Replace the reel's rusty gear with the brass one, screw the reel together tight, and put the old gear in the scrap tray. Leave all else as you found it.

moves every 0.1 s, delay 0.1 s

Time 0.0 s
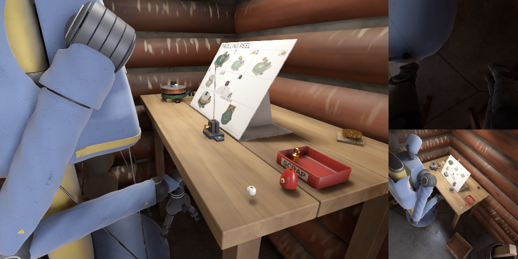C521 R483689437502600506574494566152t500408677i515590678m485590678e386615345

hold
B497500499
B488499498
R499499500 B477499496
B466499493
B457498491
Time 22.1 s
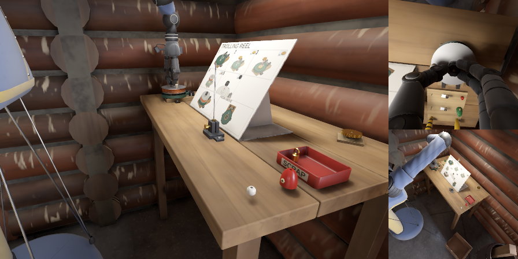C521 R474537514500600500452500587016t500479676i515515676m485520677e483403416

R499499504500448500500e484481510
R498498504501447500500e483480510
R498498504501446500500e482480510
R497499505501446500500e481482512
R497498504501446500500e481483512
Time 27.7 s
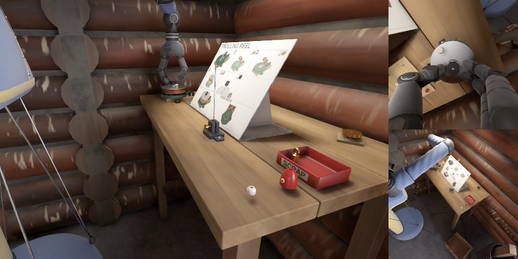C521 R474536514500600500410500544036t500470677i515529678m485529678e491419412

R498499500500550500500e505517499
R498499500499550500500
R498499500499549500500
R498500501500548500500
R499499500500548500500e503516501
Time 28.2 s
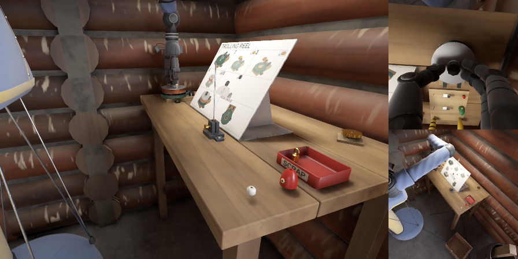C521 R474537514500600500482500598036t500470677i515529678m485529678e494428411

R499499500500548500500
R498499500500546500500e499501503
R498499500499544500500e498495502
R498498501499533500500
R499500501500516500500
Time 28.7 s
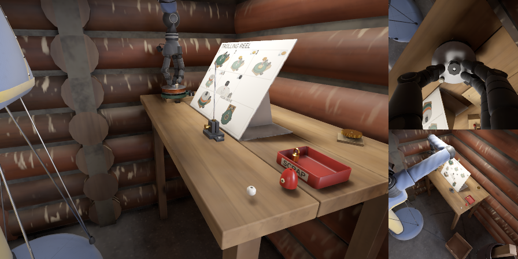C521 R474536514500600500557500582036t500470677i515529678m485529678e494429411

hold
R499498500
hold
hold
Rt500504500i500496500m500496500
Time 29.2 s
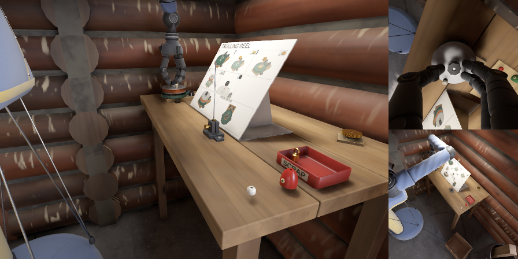C521 R474536514500600500568500573036t500470677i515529678m485529678e495430410

Rt500512500i500488500m500488500
Rt500502500i500499500m500499500
Rt500508497i500493498m500494498
Rt500517493i500487495m500488495
Rt500528488i500478492m500478492
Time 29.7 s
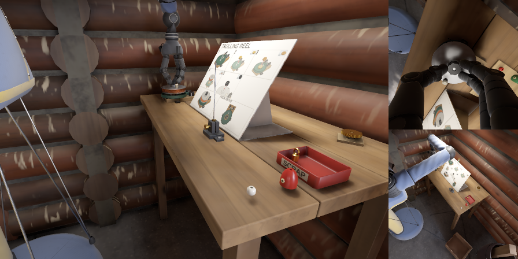C521 R474536514500600500568500573022t500478676i515521677m485522677e495430410

R499499501500497500500t500528488i500478492m500479493e498495502
R499499501500481500500i500479492e493476504
R499499500500463499500m500481493
R499499500500454499500t500527487e493478503
R499499501500450500500t500526487
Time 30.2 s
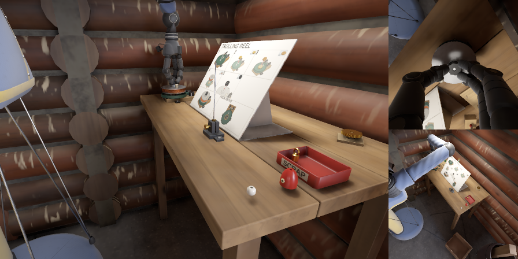C521 R474536514500600500529500596017t500480676i515520677m485519677e492420411

R499499501500449500500e492482505
R499499501500449500500
R498499501500451500500
R498499501500453500500e491483506
R498499501500456500500
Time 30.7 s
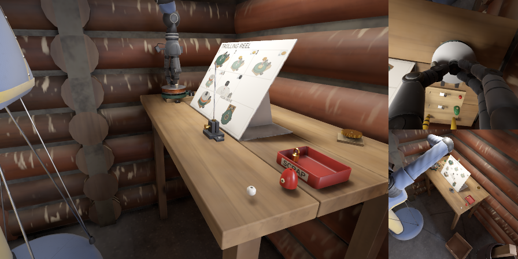C521 R475536514500600500448500585017t500480675i515519677m485519677e489412413

R498499501500455500500e494491505
R497499501500452500500
R497499501500450500500
R497499501500449500500
R496499501500449500500e486482510
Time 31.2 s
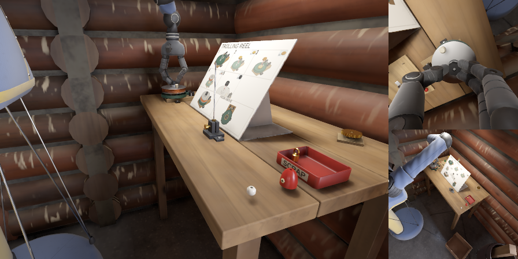C521 R475536514500600500400500504017t500479676i515519677m485519677e483402415

R496499501500448500500e484480510
R496499500500447500500e484481510
R496499500500447500500e484482510
R496499500500447500500e483482511
R496499500500447500500e482482511
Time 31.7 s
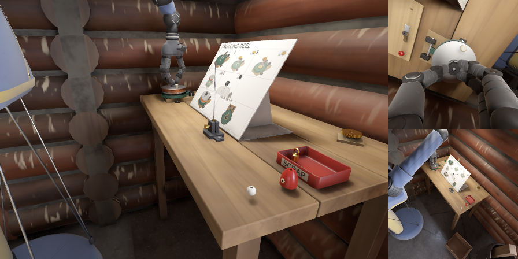C521 R475536515500600500434500425017t500479676i515519677m485519677e476393419

R497499500500447500500e481483511
R497499499500447500500
R497499499500447500500
R497499499500446500500e478484513
R497499499500445501500
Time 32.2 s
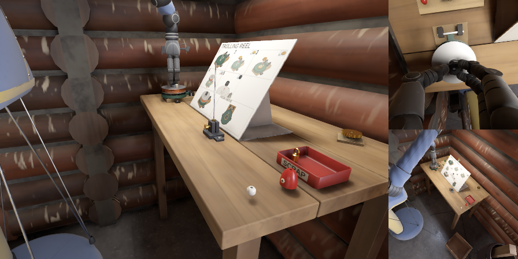C521 R474536515500600500527500404017t500479675i515519677m485519677e465382425

R497499499500444501500e475485515
R497499499501445500500
R498499499501449500500
R498499499500454500500
R498499499500462501500e489498508
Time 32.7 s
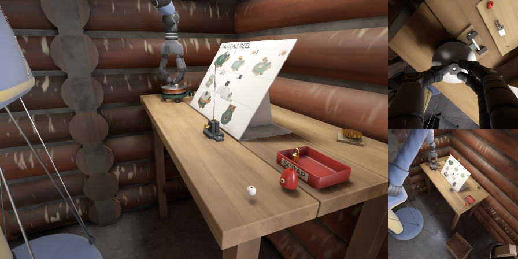C521 R474536515500600500598500478017t500480675i515519677m485519677e449372433

R498499499500478501500
R499499499
hold
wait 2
Rt500524489i500482493m500482493
Rt500511496i500491497m500492497
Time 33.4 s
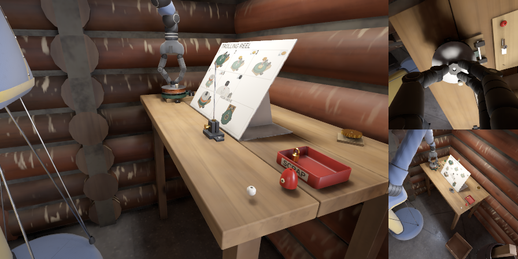C521 R474536515500600500600500497018t500479675i515520677m485519677e447372434

Rt500499500i500501500m500501500
Rt500498500i500501500m500502500
Rt500497500i500502500m500502500
Rt500497500i500503500m500503500
Rt500494500i500506500m500506500
Ri500507500m500506500
Ri500504500
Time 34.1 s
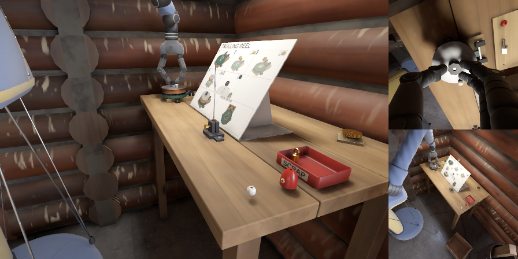C521 R474536515499600500600501497028t500474676i515524678m485524677e447372434

Rt500498501m500502501
hold
R499499501500516500500e526514488
R499499501500537499500e556532472
R501499500500550499500e559539470
